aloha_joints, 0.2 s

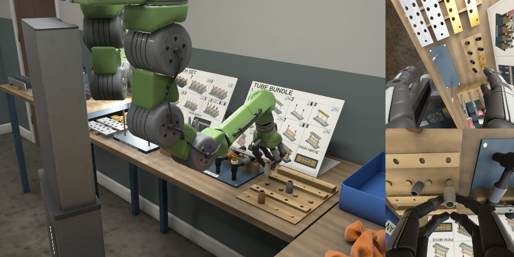R joints -18 -6 42 73 146 108 56, 558 -45 938, 33 10 -94, -29 96 0, 19, tips 18 -17 147, 18 18 147, -18 8 145, -18 -8 144. L joints 61 -4 79 43 109 161 -137, 301 588 1069, 0 0 -100, 100 -9 0, 126, tips 18 74 147, 18 -74 147, -18 -74 147, -18 74 147. Torso joints 804. Base. Camera -263 -995 1529, 44 82 -35, 88 -48 0
[1.057, -0.075, 1.382, 0.742, 1.898, 2.804, -2.390, 1.00, 0.018, 0.074, 0.147, 0.018, -0.074, 0.147, -0.018, -0.074, 0.147, -0.018, 0.074, 0.147, -0.307, -0.097, 0.732, 1.270, 2.540, 1.882, 0.983, 0.15, 0.018, -0.017, 0.147, 0.018, 0.018, 0.147, -0.018, 0.008, 0.145, -0.018, -0.008, 0.144, 0.804, 0.000, 0.000, 0.000]

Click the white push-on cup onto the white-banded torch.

[1.057, -0.075, 1.381, 0.743, 1.899, 2.804, -2.390, 1.00, 0.018, 0.074, 0.147, 0.018, -0.074, 0.147, -0.018, -0.074, 0.147, -0.018, 0.074, 0.147, -0.315, -0.104, 0.803, 1.284, 2.478, 1.999, 0.930, 0.02, 0.018, -0.011, 0.145, 0.018, 0.011, 0.145, -0.018, 0.008, 0.145, -0.018, -0.008, 0.144, 0.804, 0.000, 0.000, 0.000]
